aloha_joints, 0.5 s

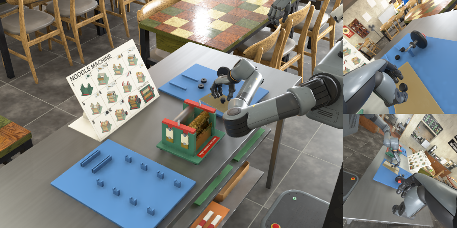R joints 121 110 -103 106 139 -80 -51, 468 -358 278, 0 -1 -100, 33 94 -1, 31, tips 17 23 123, 26 70 125, 6 70 125, -15 70 121. L joints 50 60 -63 131 37 -77 72, 514 78 56, -1 0 -100, -98 18 1, 35, tips 16 -21 123, 26 -72 125, 6 -72 125, -15 -73 121. Torso joints 575. Base. Camera -263 1582 1172, 47 -66 -59, -81 -58 0
[0.878, 1.053, -1.091, 2.292, 0.637, -1.340, 1.263, 0.36, 0.016, -0.021, 0.123, 0.026, -0.072, 0.125, 0.006, -0.072, 0.125, -0.015, -0.073, 0.121, 2.111, 1.916, -1.796, 1.850, 2.429, -1.392, -0.894, 0.32, 0.017, 0.023, 0.123, 0.026, 0.070, 0.125, 0.006, 0.070, 0.125, -0.015, 0.070, 0.121, 0.575, 0.000, 0.000, 0.000]

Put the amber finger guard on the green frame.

[0.849, 1.041, -1.116, 2.272, 0.587, -1.313, 1.268, 0.35, 0.016, -0.023, 0.123, 0.026, -0.071, 0.125, 0.006, -0.071, 0.125, -0.015, -0.071, 0.121, 2.112, 1.915, -1.795, 1.849, 2.429, -1.393, -0.893, 0.32, 0.017, 0.023, 0.123, 0.026, 0.071, 0.124, 0.006, 0.070, 0.125, -0.015, 0.070, 0.121, 0.575, 0.000, 0.000, 0.000]
